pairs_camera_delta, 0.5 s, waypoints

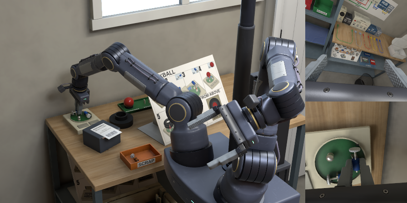R -342 40 2348, -13 78 61, -53 -57 62, 13. L 119 102 1215, -88 47 8, -35 -75 57, 110. Base. Camera 1172, 0 -89 -46

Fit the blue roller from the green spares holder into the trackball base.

R: position x=-1 y=+6 z=+2 rotation rx=+1.0 ry=+0.6 rz=-1.2 grip=-13 | L: position x=+1 y=+0 z=+0 rotation rx=+0.0 ry=+0.0 rz=+0.1 | base forward=+0 left=+0 turn_left=+0.0
